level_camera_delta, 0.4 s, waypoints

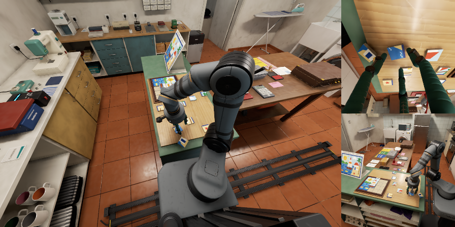R 58 606 367, 22 97 12, -84 13 53, 70. Base. Head -10 52. Camera 646, 0 79 61, 100 0 0

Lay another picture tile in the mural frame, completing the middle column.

R500504501500501500483 B500500500 E500500
